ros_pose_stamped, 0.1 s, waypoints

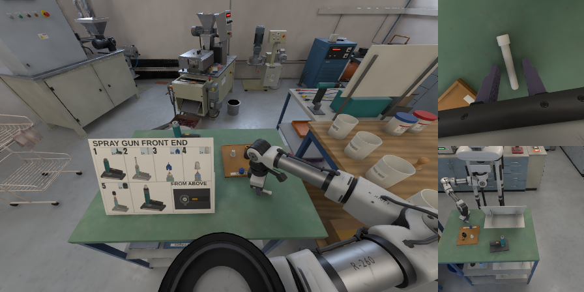R 579 -162 14, -8 -19 -98, -92 38 0, 36. Base. Camera 251 3 594, 71 3 -71, 4 -100 0
pose: {position: {x: 0.5787, y: -0.1618, z: 0.0139}, orientation: {x: 0.554, y: -0.826, z: 0.057, w: 0.089}}
gripper: {position: 0.0359}
base: {forward: 0.0000, left: 0.0000, turn_left: 0.000}

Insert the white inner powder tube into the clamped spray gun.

pose: {position: {x: 0.5745, y: -0.1730, z: 0.0223}, orientation: {x: 0.557, y: -0.830, z: -0.012, w: -0.012}}
base: {forward: 0.0000, left: -0.0005, turn_left: 0.000}
